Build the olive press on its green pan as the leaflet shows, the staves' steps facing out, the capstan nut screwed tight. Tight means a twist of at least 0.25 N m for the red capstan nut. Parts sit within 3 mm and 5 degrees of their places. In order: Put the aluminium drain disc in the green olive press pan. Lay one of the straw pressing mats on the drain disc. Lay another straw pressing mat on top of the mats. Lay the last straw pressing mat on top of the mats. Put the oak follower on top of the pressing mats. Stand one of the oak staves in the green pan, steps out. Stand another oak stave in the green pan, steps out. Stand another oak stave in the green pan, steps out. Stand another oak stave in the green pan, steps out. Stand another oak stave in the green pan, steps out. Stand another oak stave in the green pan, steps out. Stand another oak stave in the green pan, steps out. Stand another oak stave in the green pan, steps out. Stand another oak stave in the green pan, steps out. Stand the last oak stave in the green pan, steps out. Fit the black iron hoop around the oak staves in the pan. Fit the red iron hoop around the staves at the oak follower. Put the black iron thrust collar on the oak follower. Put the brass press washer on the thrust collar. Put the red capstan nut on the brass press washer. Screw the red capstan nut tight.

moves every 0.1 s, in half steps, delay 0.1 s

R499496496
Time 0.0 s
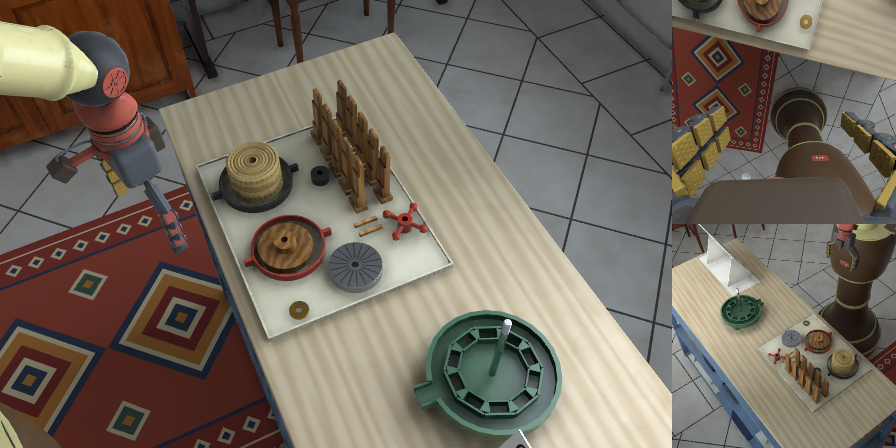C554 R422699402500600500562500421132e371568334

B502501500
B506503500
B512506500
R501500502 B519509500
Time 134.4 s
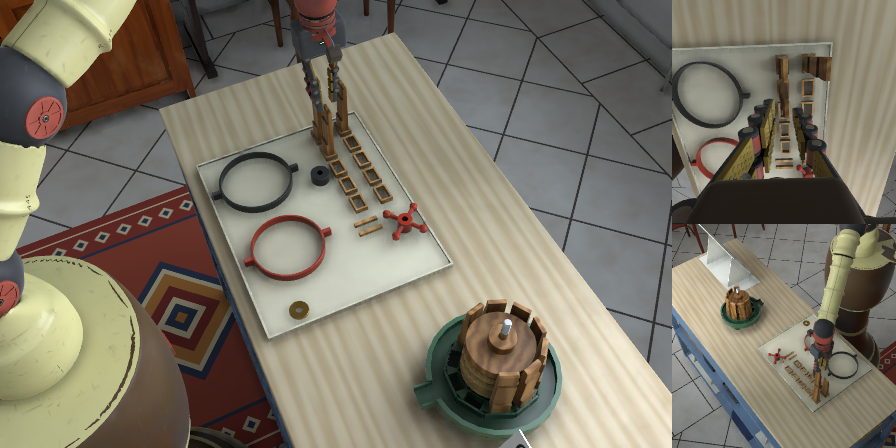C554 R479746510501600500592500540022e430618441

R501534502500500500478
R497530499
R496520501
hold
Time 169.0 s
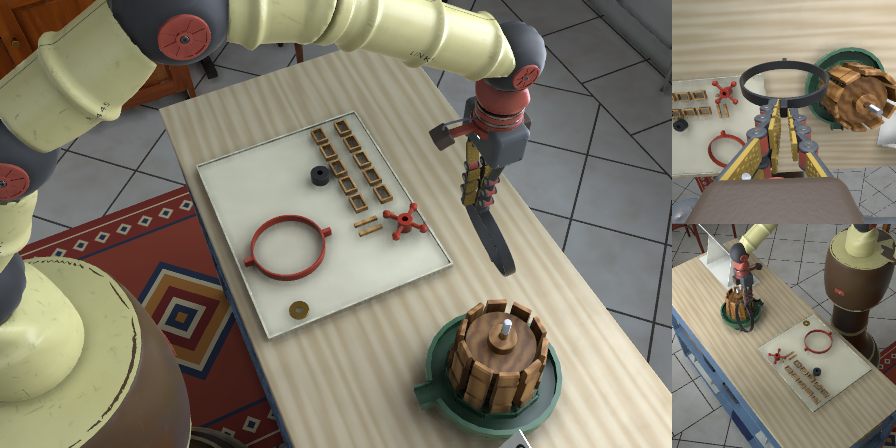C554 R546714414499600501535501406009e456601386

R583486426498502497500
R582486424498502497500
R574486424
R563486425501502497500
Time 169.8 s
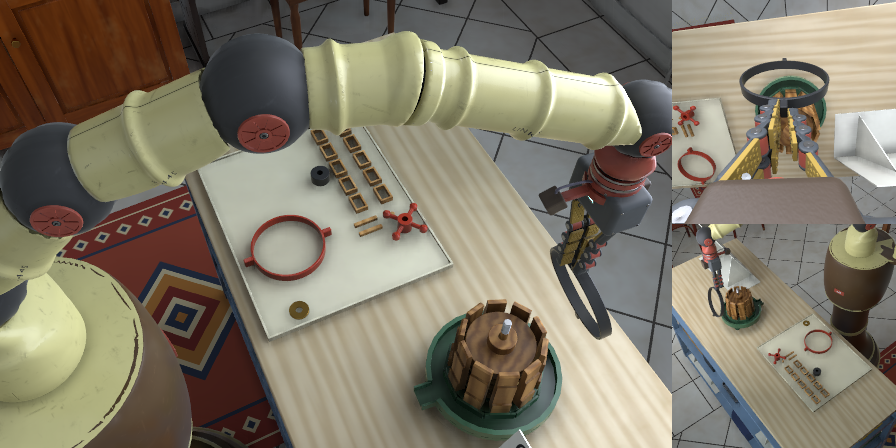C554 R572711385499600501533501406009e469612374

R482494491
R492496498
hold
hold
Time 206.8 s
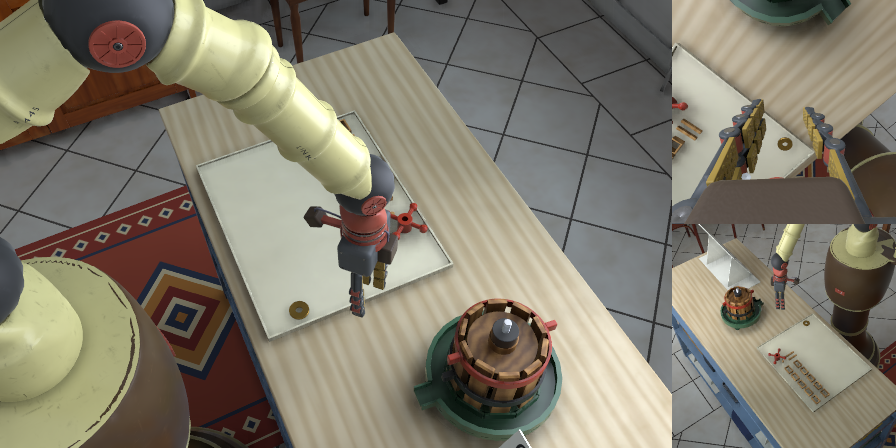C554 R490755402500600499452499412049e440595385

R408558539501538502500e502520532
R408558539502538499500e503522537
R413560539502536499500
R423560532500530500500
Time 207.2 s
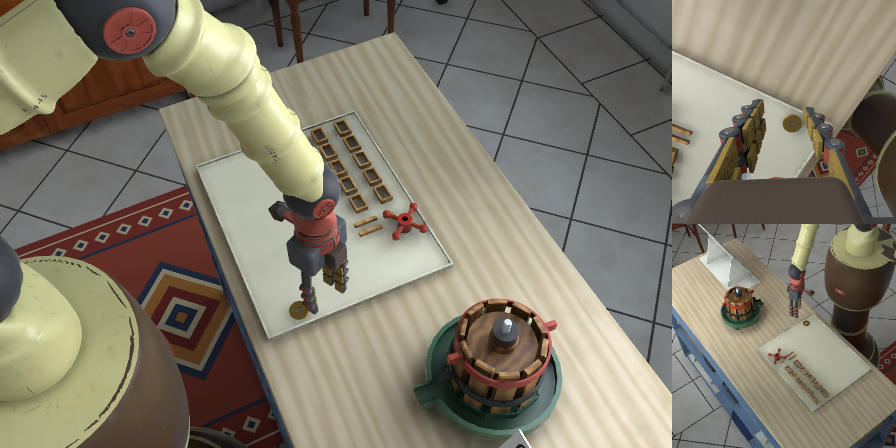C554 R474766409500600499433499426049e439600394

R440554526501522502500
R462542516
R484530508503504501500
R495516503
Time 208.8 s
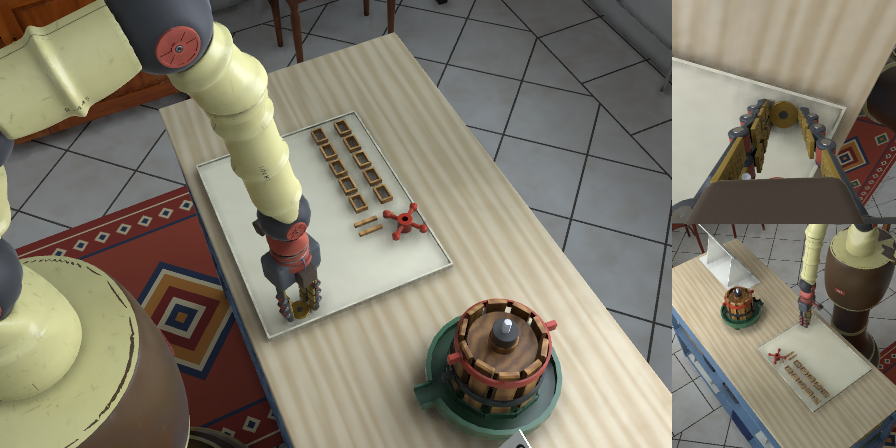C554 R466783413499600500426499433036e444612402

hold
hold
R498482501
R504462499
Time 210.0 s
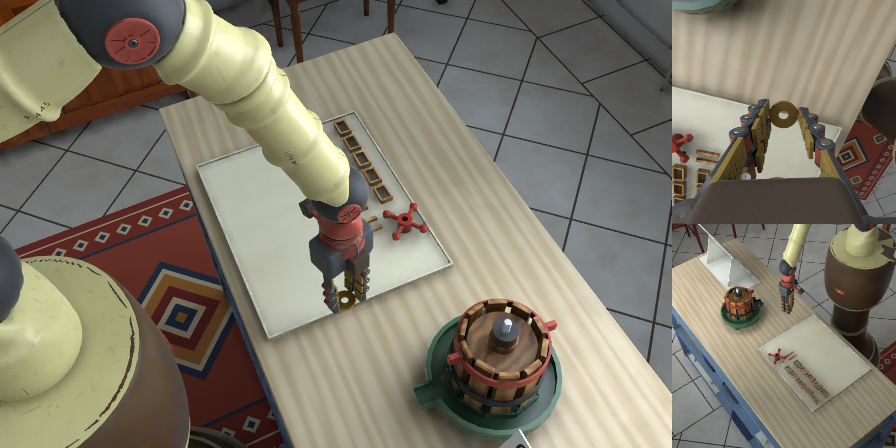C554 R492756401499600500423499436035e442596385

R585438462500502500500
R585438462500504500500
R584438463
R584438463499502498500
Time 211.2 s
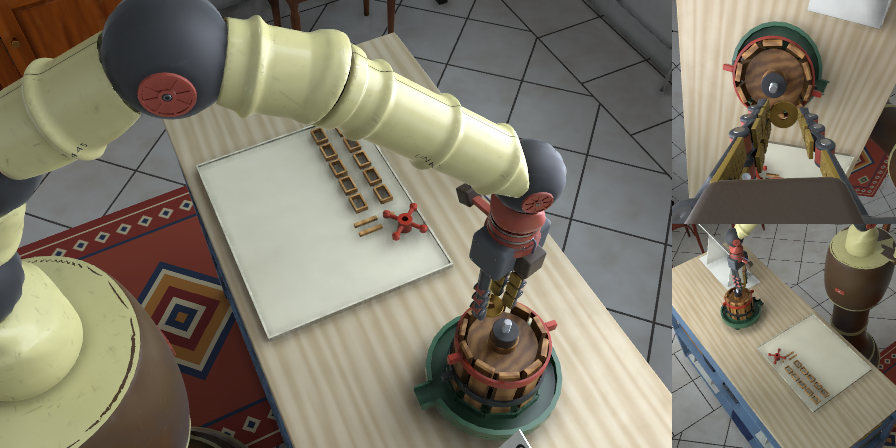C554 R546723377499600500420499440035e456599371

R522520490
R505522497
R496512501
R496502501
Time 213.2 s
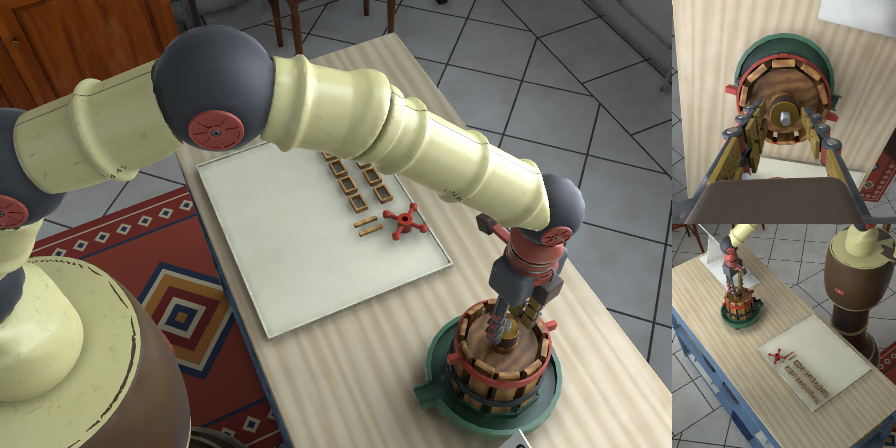C554 R549736376499600500420499441050e463607370

hold
hold
hold
R495478503500498500500
R492462510500494500540
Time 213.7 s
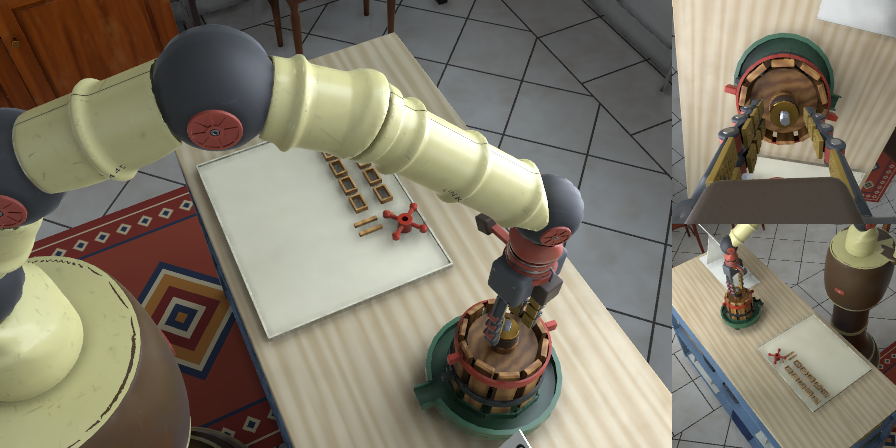C554 R549736376499600500420499440050e462606370

R484458534502482499540
R472474559500466500540
R462500588500444500540
R459524604500430500540
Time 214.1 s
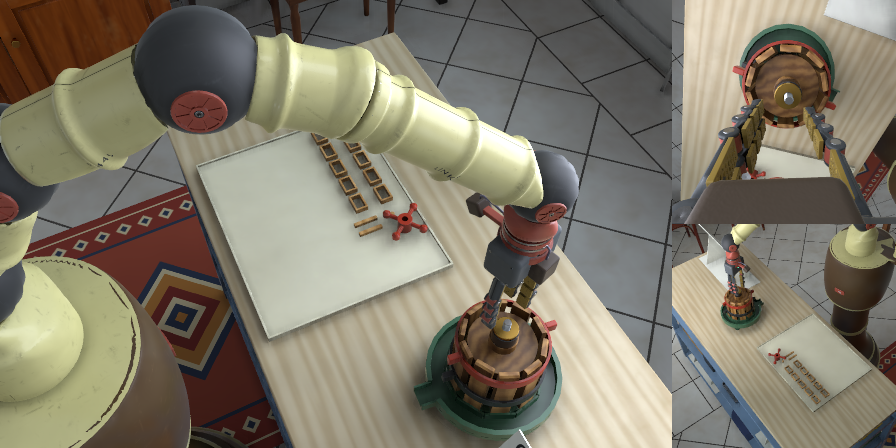C554 R546729384499600500431500427050e458602376

R456544611500424500540
R455552609500422500540
R454556608500422500540
R456556607502422499537
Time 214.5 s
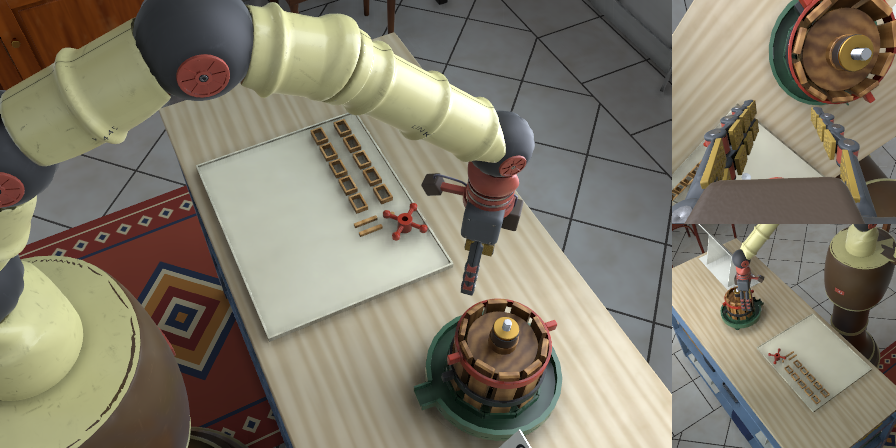C554 R537739407499600499480499402077e457605388

R456556607503422501500
R455556605503422501500
R456556607502422499500
R457556608502422499500
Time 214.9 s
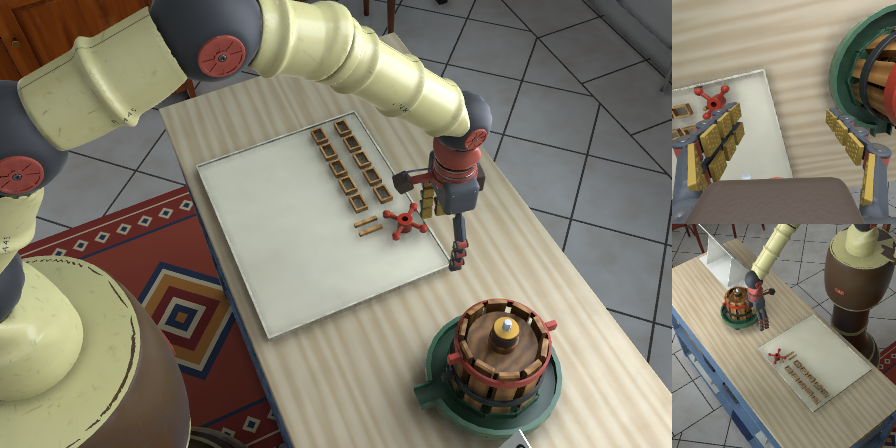C554 R529751429499600499536500407110e457612401

R456558607502424499500
R457560601503426501500
R464556587503438501500
R471552568502456499500
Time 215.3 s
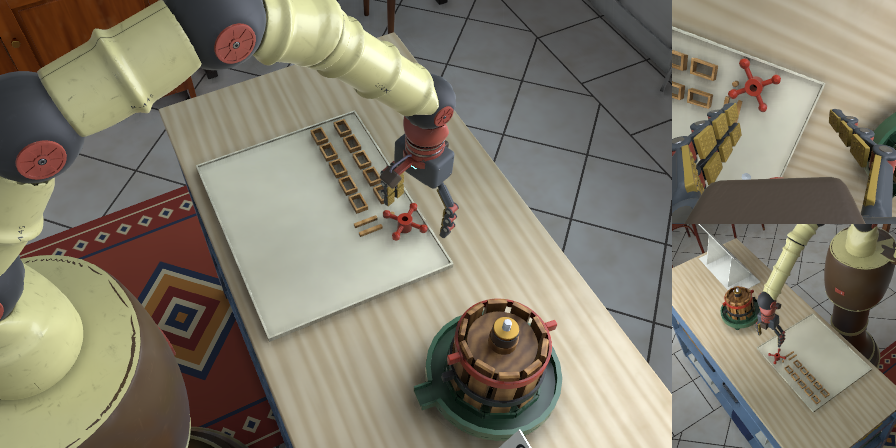C554 R520763451499600499579500439110e456622414

R482540541502476499500
R491530518
R496516505
R498504501502500499500
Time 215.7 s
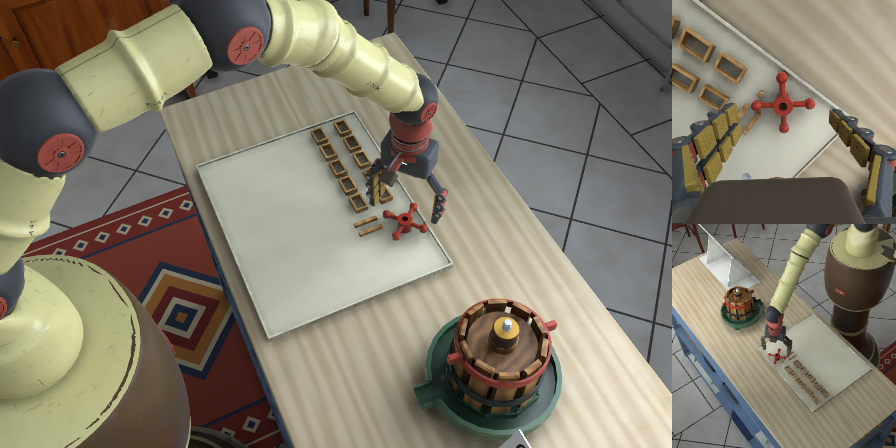C554 R517772458499600499588500452110e456628418

hold
hold
R496510501
R498524501
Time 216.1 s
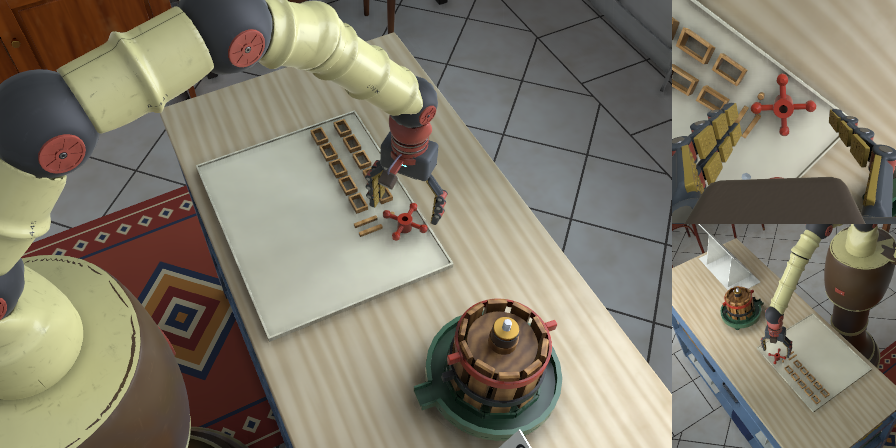C554 R517772458500600499588500452110e456628418

R497536502
R499538503500500500473
R496532501
R497522499
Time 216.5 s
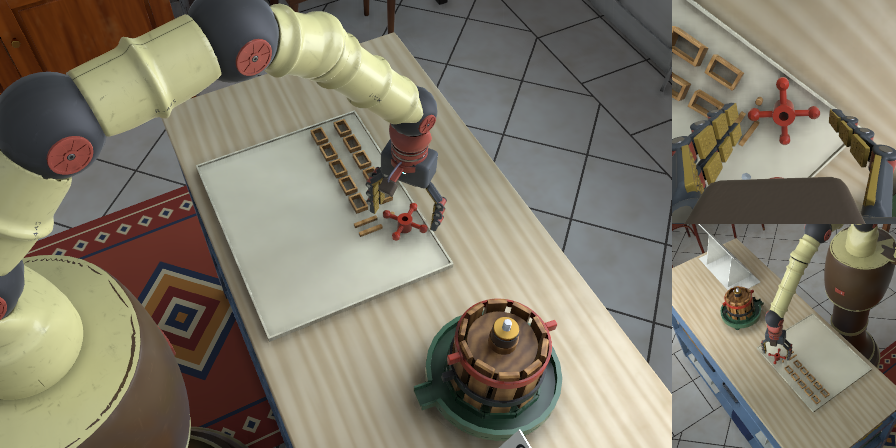C554 R517780459499600499588500452110e458634420

R497508499
hold
hold
hold
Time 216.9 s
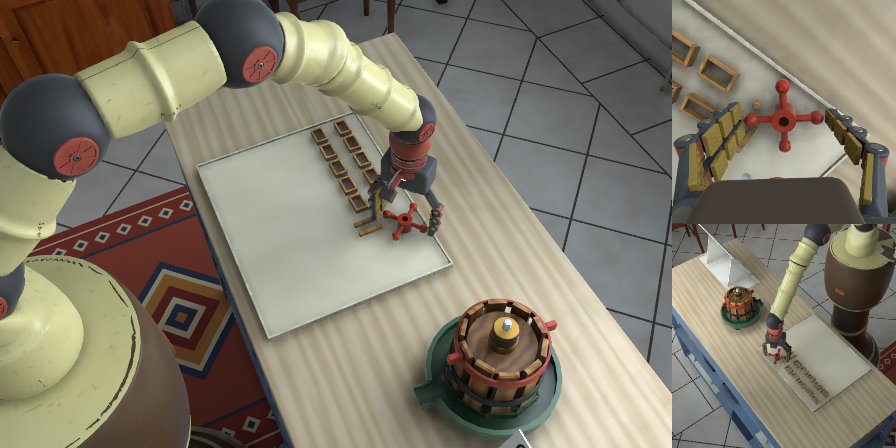C554 R517782459499600499588500452095e459635420

hold
hold
R499480498
R502458492500496500500
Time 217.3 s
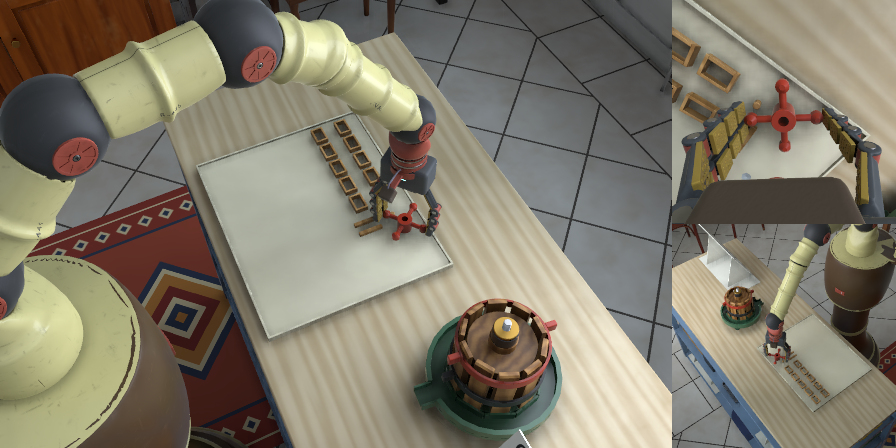C554 R517782459499600499588500452094e458634420

R512432468502482499500
R519420439500464500500
R531416412500446500500
R539418400498436501500
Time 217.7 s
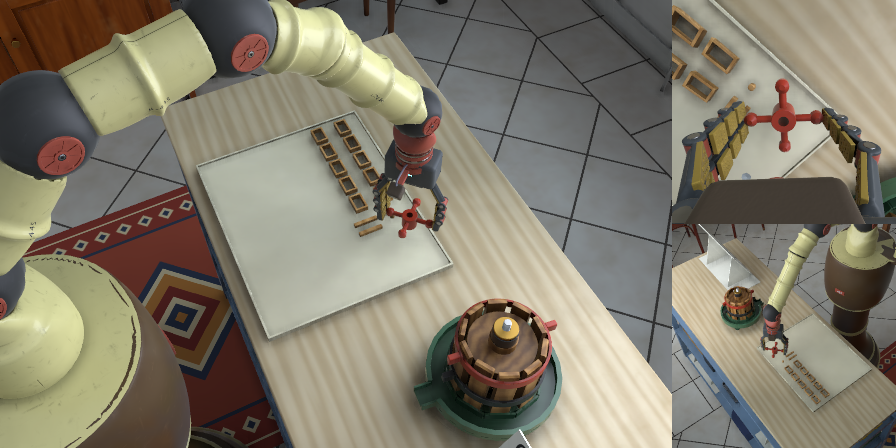C554 R521766447500600500597500474094e457622411

R542424393498432501500
R542426390498432501500
R541426389500430500500
R541426389500430500500
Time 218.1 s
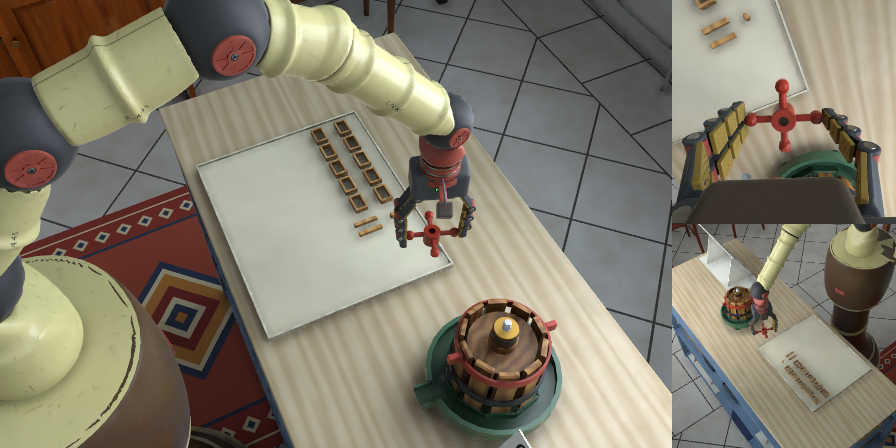C554 R529753428500600500599500517094e458611396

R541426389500430500500
R543426387497432499500
R543426387499432498500
R541428389499432498500
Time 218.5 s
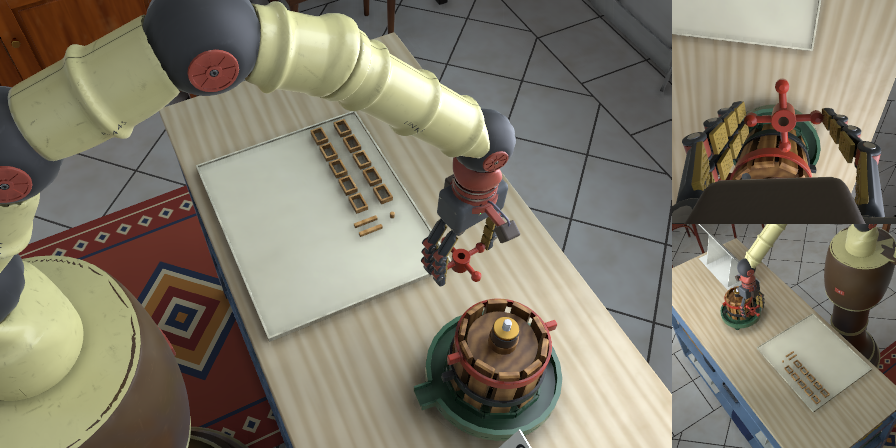C554 R538739404500600500578500562094e457604383

R540432394500434500500
R537440403498442501500
R529456421497458499500
R519474439499474498500
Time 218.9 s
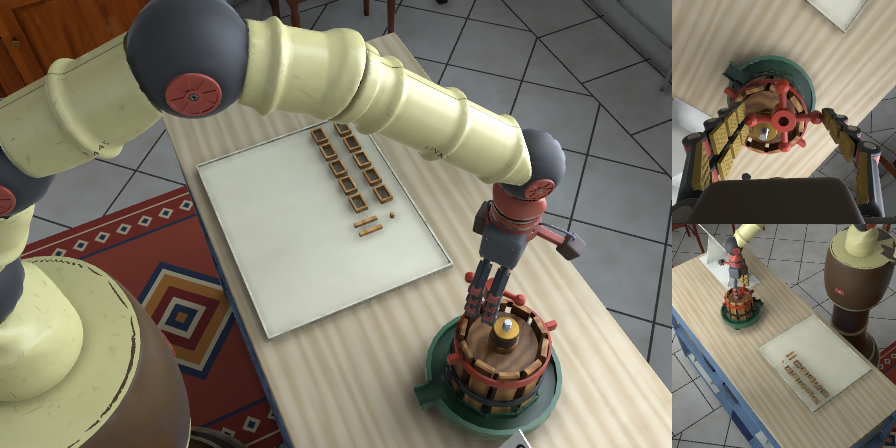C554 R547726381499600500541500591094e458601373

R512494463499488498500
R505508482500496500500
R498510494
hold
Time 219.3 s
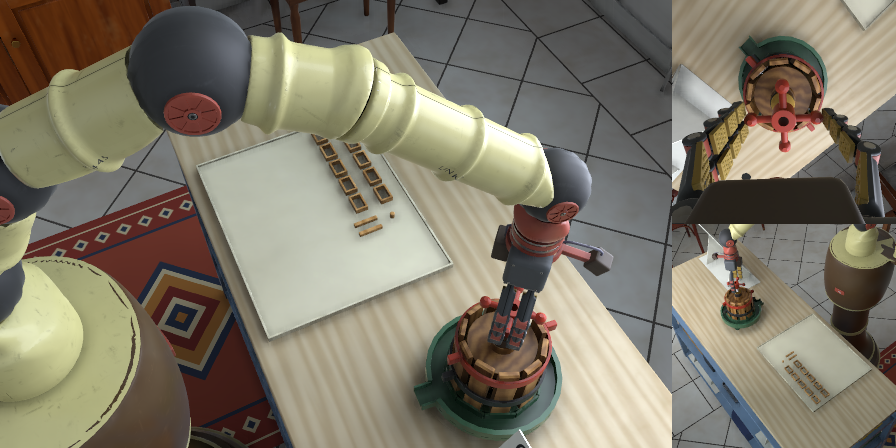C554 R550727376499600500536500593094e459602370

R497494499499500498500
hold
hold
R496502501
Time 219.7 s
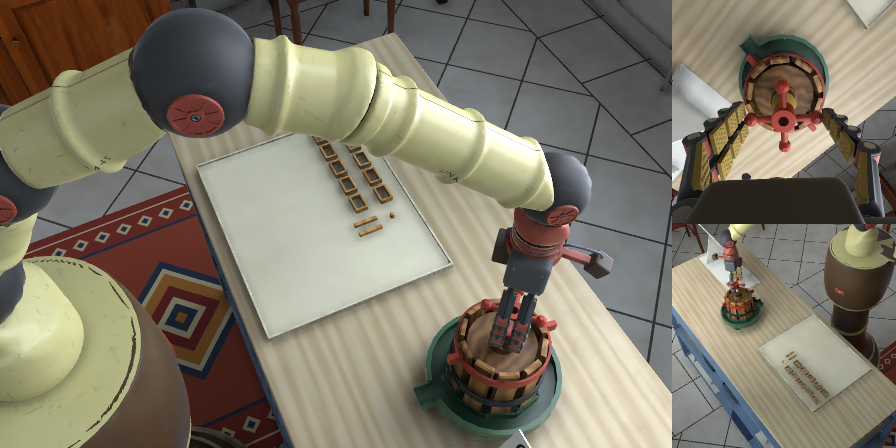C554 R550726376500600500536500593094e459602370

R496508501
R496512501
R496510501
R496508501
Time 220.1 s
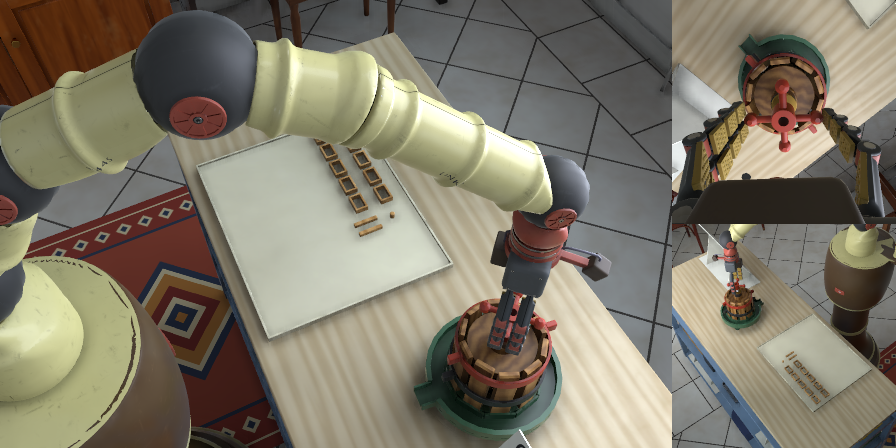C554 R549728376500600500536500593094e460603370

R497510499
R499510498500500500500
hold
hold
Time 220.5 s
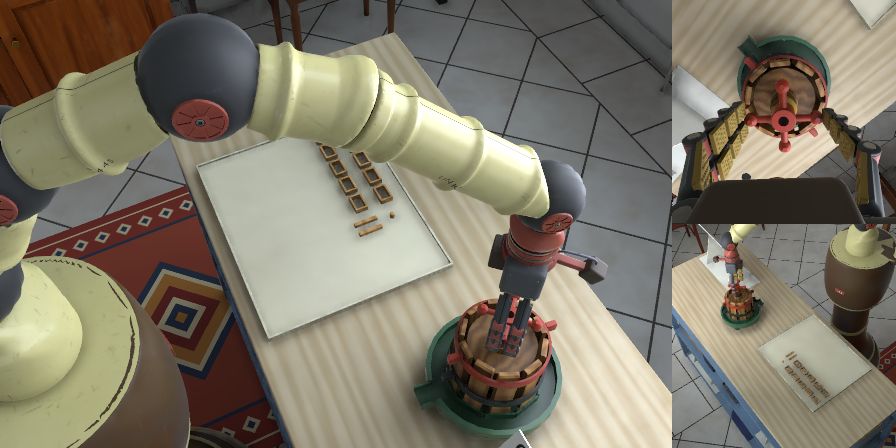C554 R549730376499600500536500593094e461604370

R502500499500546500500
R502500499499590498500
R502500499499612498500
R502500499497614499500
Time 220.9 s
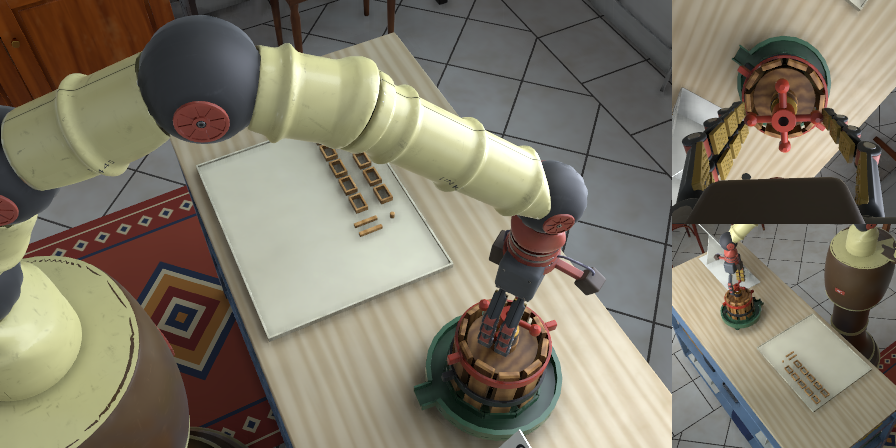C554 R549730376499600500570500572094e461604370

R501498497497614499500
R501498497498614501500
R501498497498614501500
R501498497498614501500
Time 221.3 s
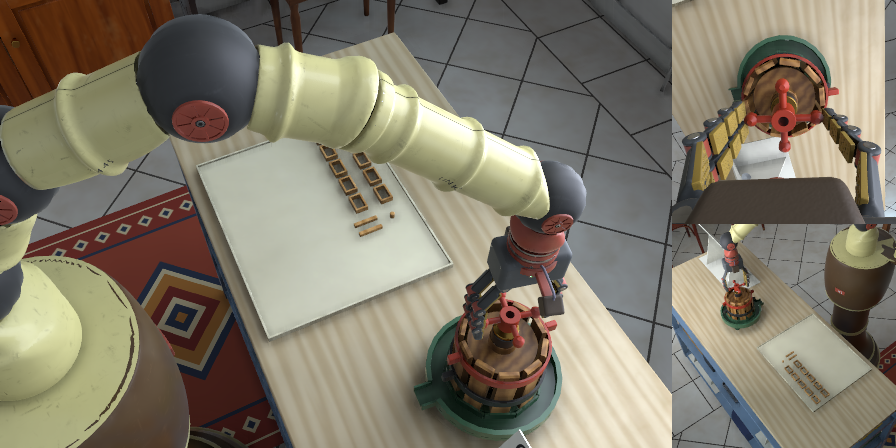C554 R549730376500600500600500498094e460604370

R501498497498614501500
R501500497498614501516
R501500497498614501500
R501500497500608500500
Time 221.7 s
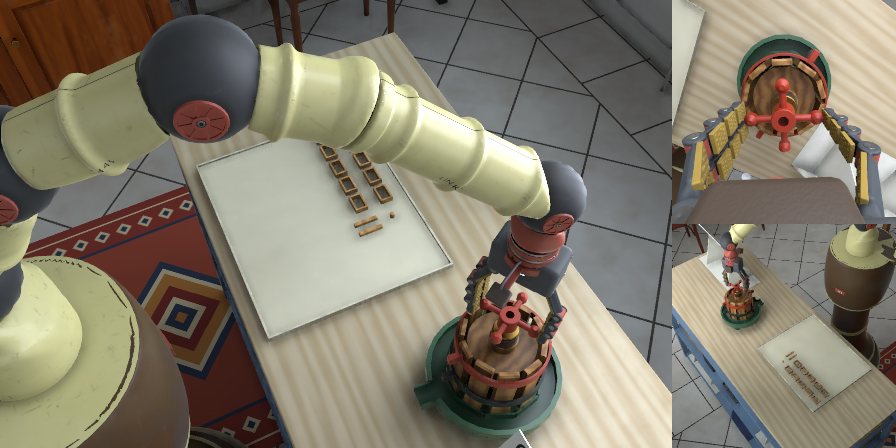C554 R549730376499600500567500426094e461604370

R501498497500570500500
hold
R497496499500504500500
hold
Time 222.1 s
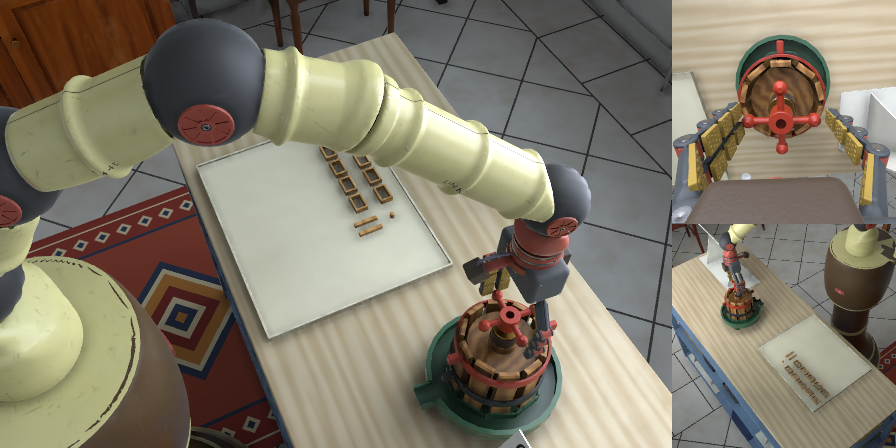C554 R550731375499600500532500405110e461604370

hold
hold
hold
hold
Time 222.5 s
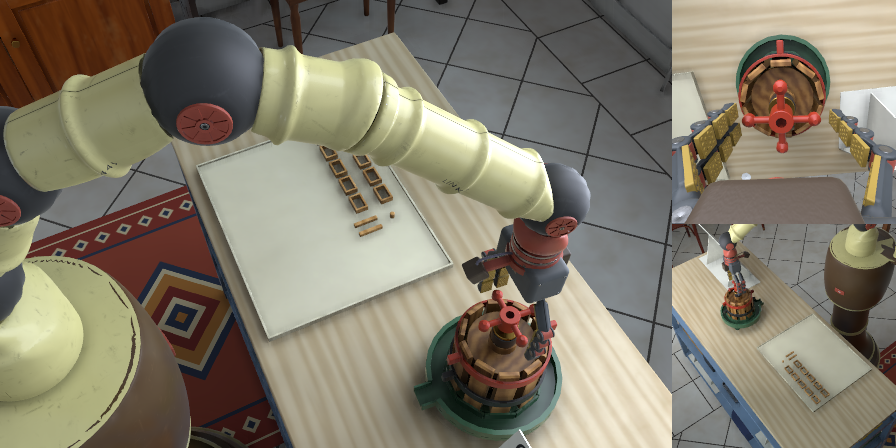C554 R549730375499600500532500405110e461604370

R516498513
R532496527
R530498545
R507502550
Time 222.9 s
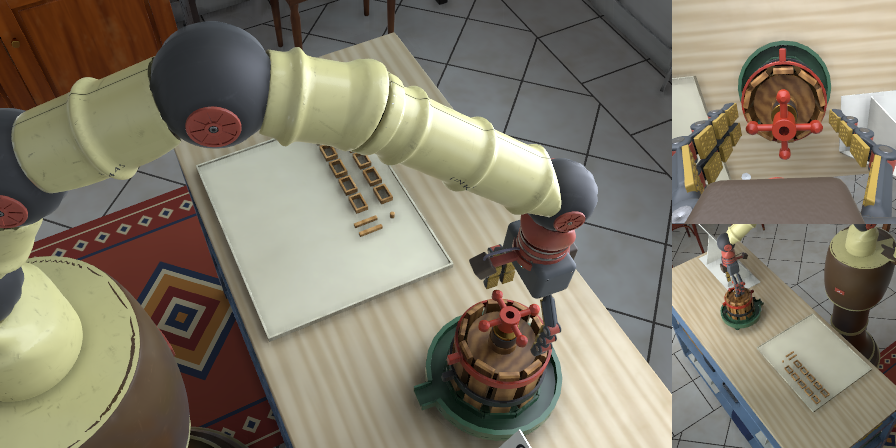C554 R554730379499600500532500405110e464608372

R470500527
R436498494
R425494485
R430496496
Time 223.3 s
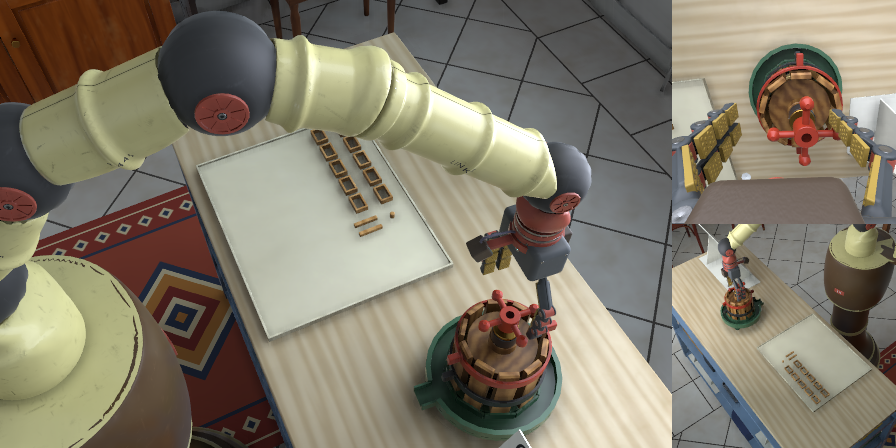C554 R546731382499600500532500405110e458602373

R444498521
R456502539
R472502552
R489500555
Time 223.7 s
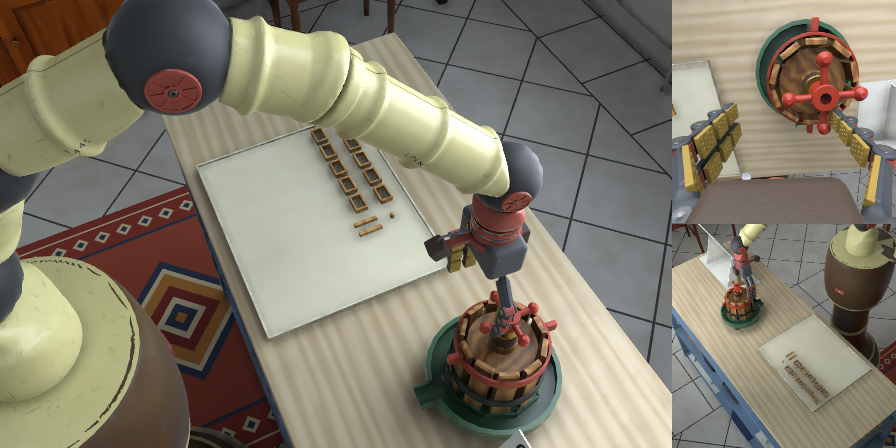C554 R537731387500600500532500405110e454599376

R512498554
R530498545
R547498527
R556498508
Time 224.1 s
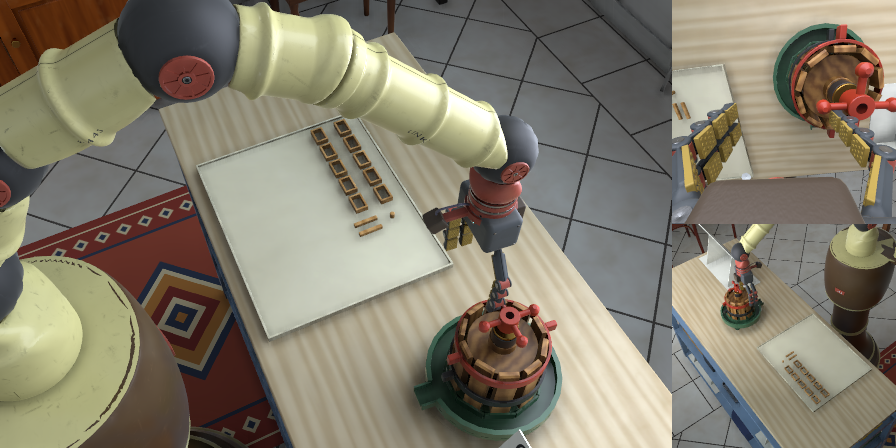C554 R541732397499600499532500405110e458603381

R553498486
R543498467
R526496452
R504496445
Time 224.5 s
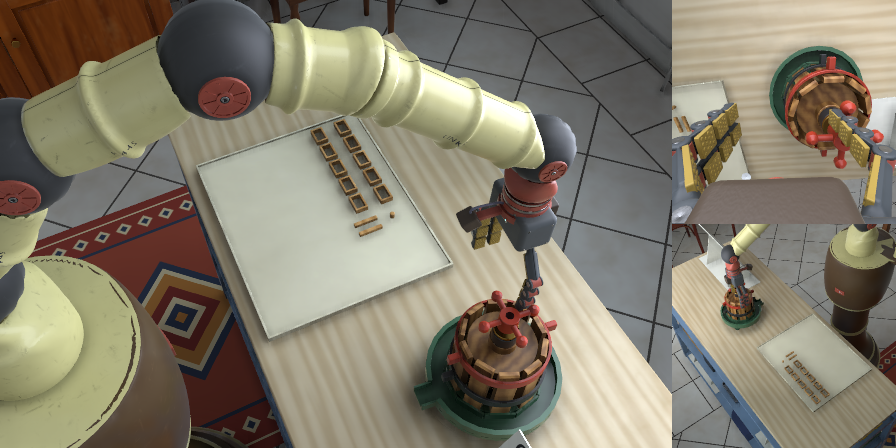C554 R552732392498600500532500405109e463608378

R482496445
R463496452
R448498469
R440498489
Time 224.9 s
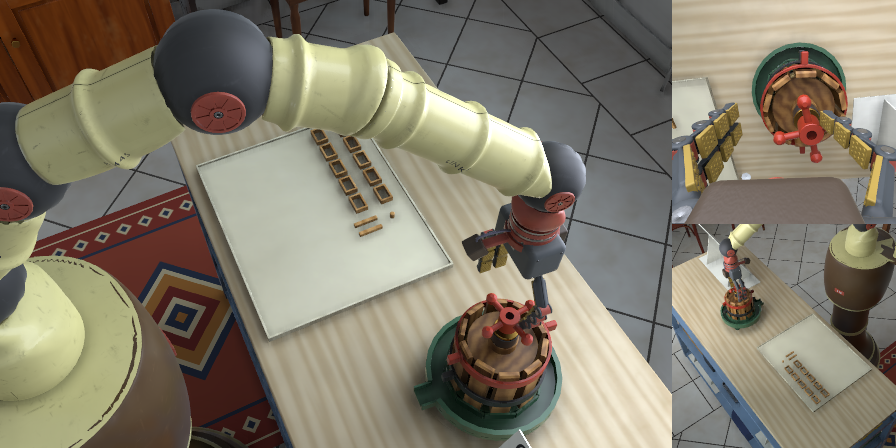C554 R548732383499600501532501405108e459603373

R441498513
R448500530
R463500546
R479500552
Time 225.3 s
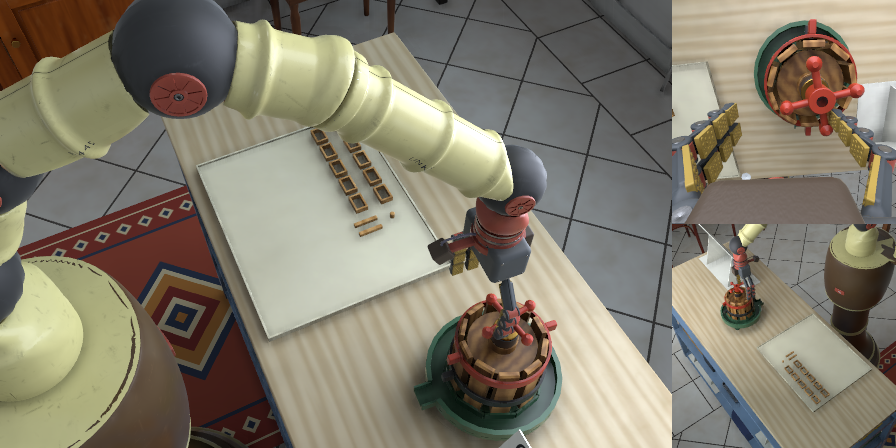C554 R537732387500600500533500405110e454599376

R504498557
R526498553
R544500538
R553500518
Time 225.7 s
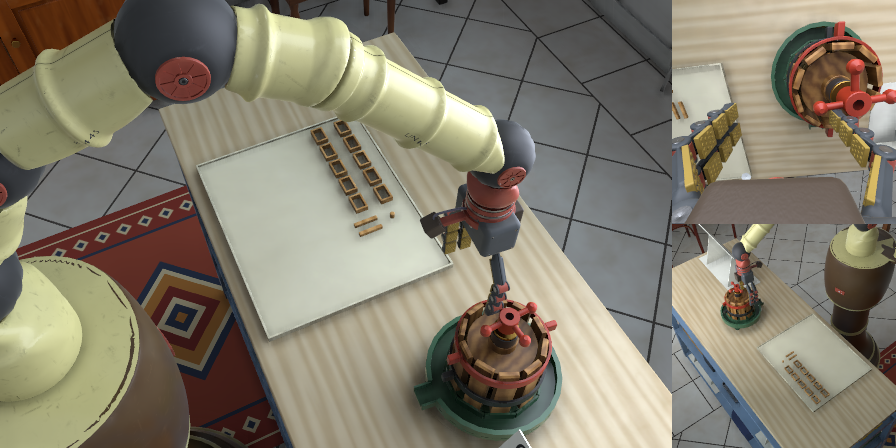C554 R540732396499600499532500405110e457603381

R553498493
R544498473
R532496457
R516496448
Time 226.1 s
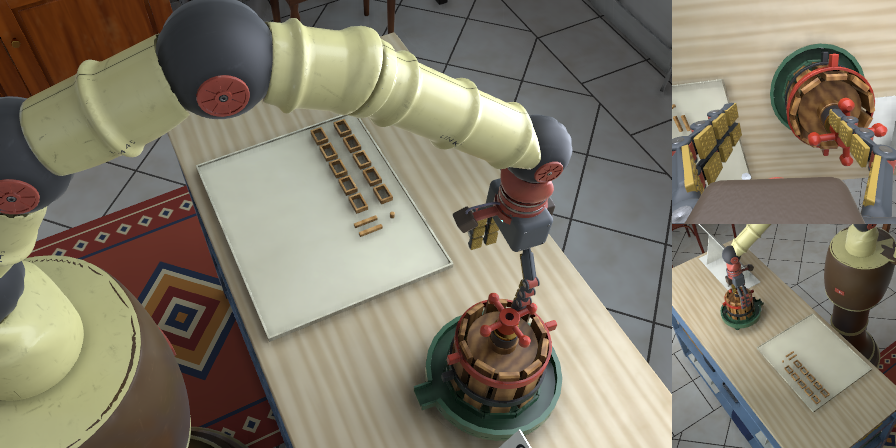C554 R551732394498600500532500405110e463608379

R492498445
R471498450
R451498463
R436500480
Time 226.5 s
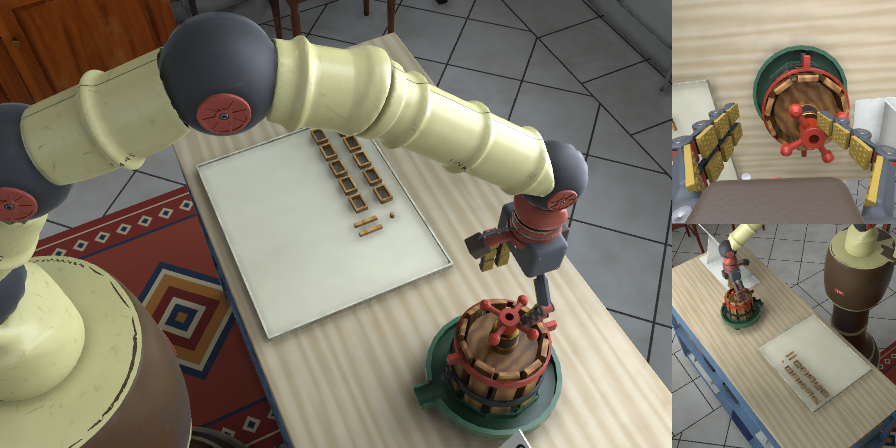C554 R550732384499600500532501405108e460604374

R436498502
R443498523
R461500543
R475500553
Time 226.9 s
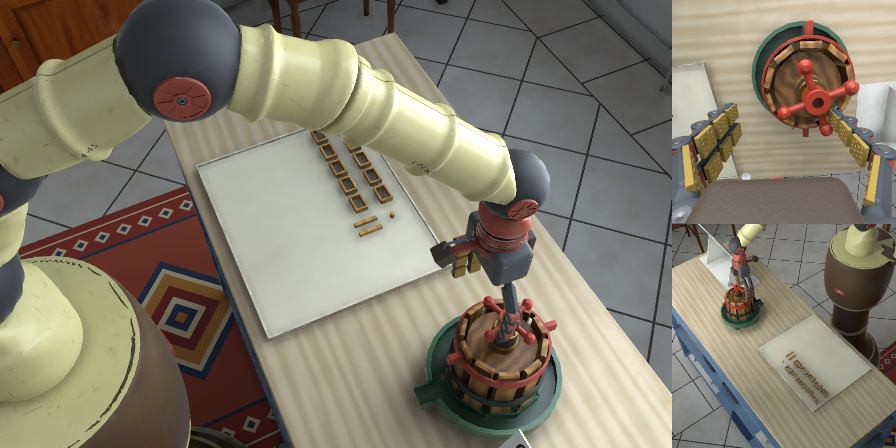C554 R538732385500600500533500405110e454599375

R497498557
R518498555
R538498542
R547500524
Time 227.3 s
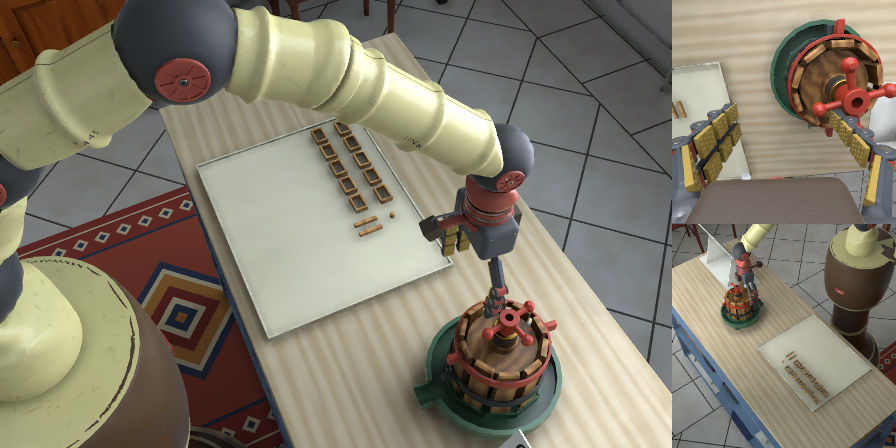C554 R539733396499600500532500405110e457603381

R553498501
R550498481
R538496460
R524496450
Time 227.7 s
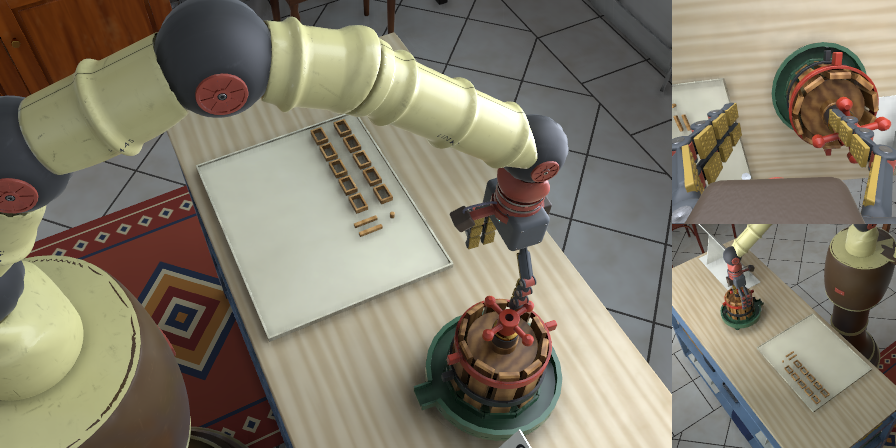C554 R550733395498600500531500405110e463608379

R498498446
R477498448
R458498458
R442500471
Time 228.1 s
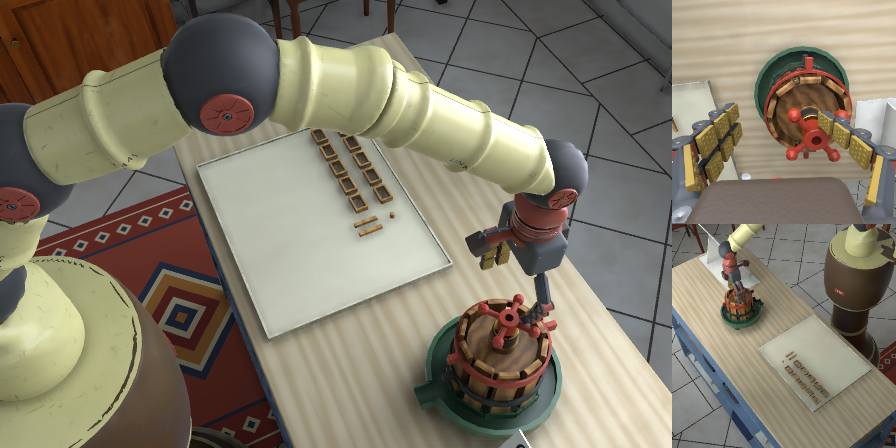C554 R549733384499600500532501405108e461605374

R436500494
R440498511
R463498513
R482500498
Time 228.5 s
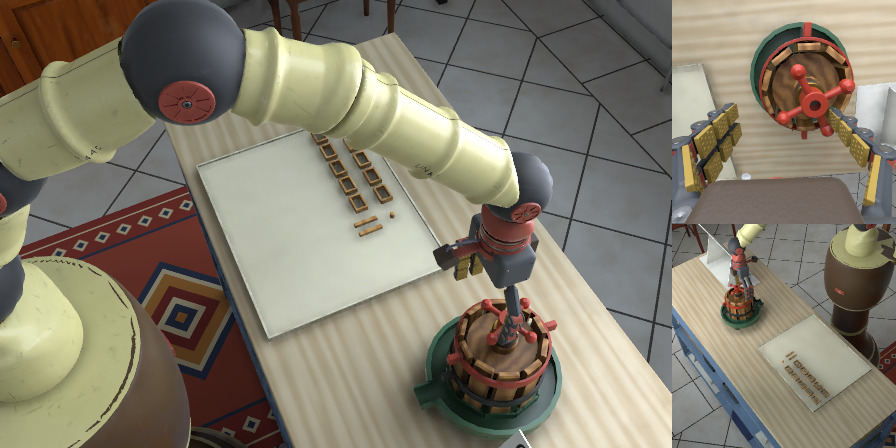C554 R539733384500600500532500405110e455600374

R494498477
R499496462
R509494460
R523494466
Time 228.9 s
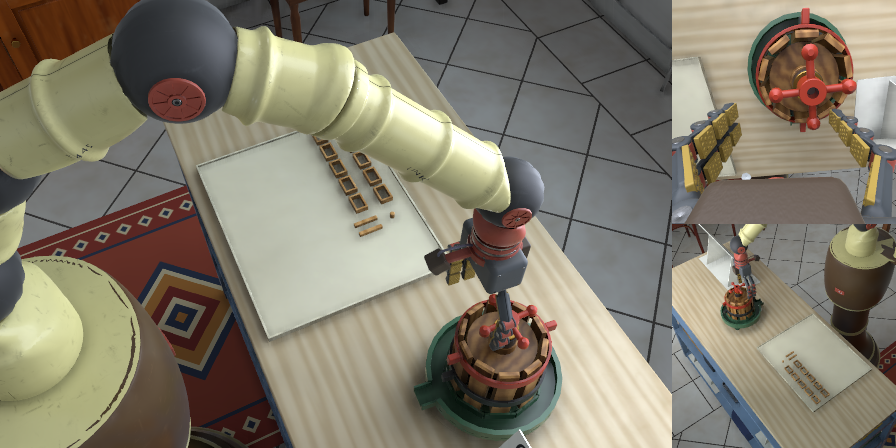C554 R539733378499600500532500405110e456600371

R545496482
R558498497
R542498506
R515498504
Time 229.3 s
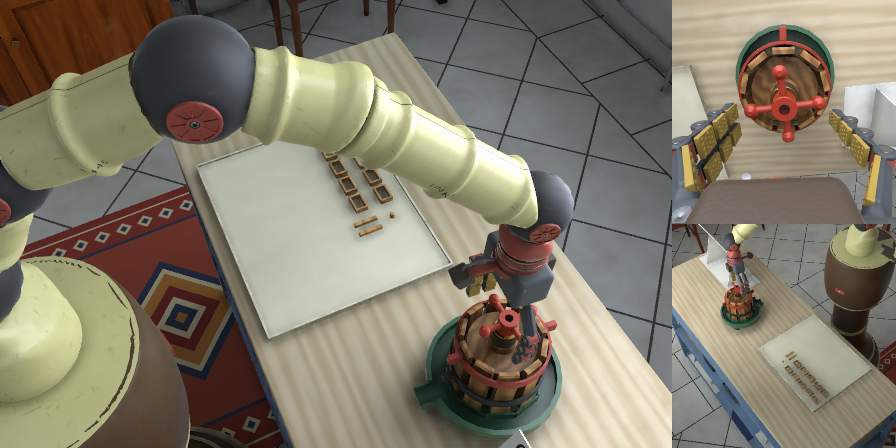C554 R549733375499600500532501405110e462606370

hold
hold
hold
hold
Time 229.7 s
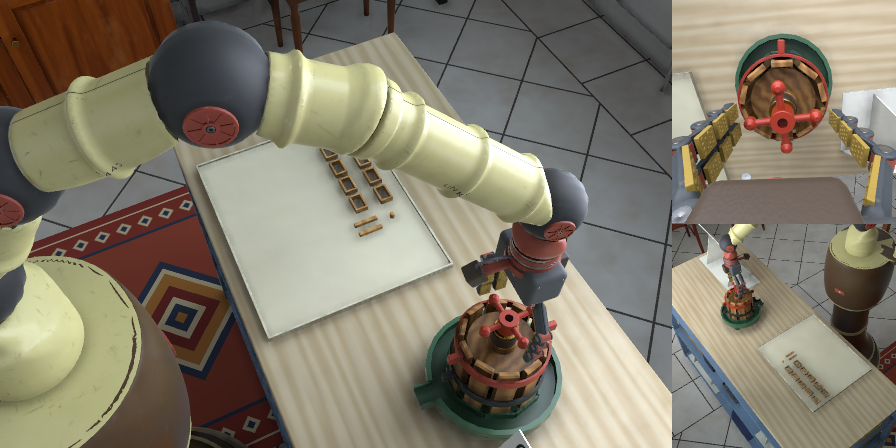C554 R549733376499600500532500405110e461605370

hold
hold
R497498499
hold
